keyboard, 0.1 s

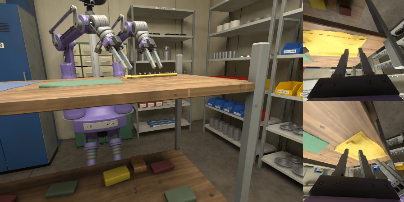R -108 7 702, 53 81 -26, 45 -1 89, 32. L 27 7 785, 36 82 -45, 78 0 63, 31. Camera 1203, -1 23 97, 100 2 0

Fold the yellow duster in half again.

R> d1 r2 s13 q7 l1 L> a20 r2 s5 q1
